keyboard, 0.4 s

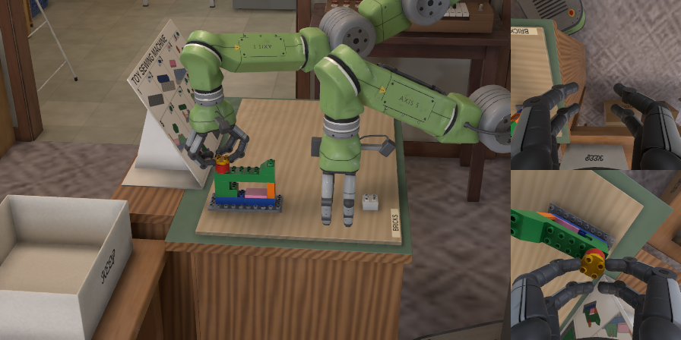R -96 788 1486, 7 100 4, -91 8 -40, 27, tips 18 -24 129, 18 19 124, -18 10 126, -18 -11 127. L 130 720 1180, 0 100 0, -13 0 -99, 51, tips 19 33 146, 18 -33 147, -18 -32 147, -18 33 147. Base. Camera 891, -1 48 88, 100 2 0

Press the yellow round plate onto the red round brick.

R> f2 x15 index 0 1 1 L> x1
